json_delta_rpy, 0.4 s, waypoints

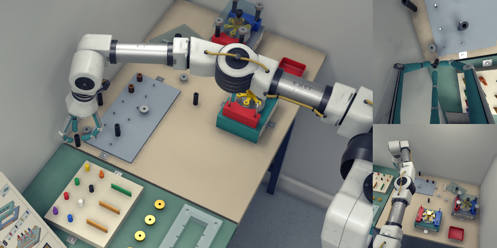R 789 57 42, 20 4 -98, -75 65 -13, 26, tips 0 -19 200, 17 10 200, -17 9 200. Base. Camera 48 793 1439, 29 -53 -80, -85 -52 4

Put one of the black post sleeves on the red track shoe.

{"arm": {"position": {"x": -0.2, "y": -1.0, "z": -11.0}, "rotation": {"roll": 0.1, "pitch": 0.0, "yaw": 0.3}, "thumb": {"thumb_x": 0.0, "thumb_y": -0.3, "thumb_z": 0.4}, "index": {"index_x": -0.2, "index_y": -0.1, "index_z": -0.1}, "middle": {"middle_x": -0.5, "middle_y": -0.2, "middle_z": -0.1}}}
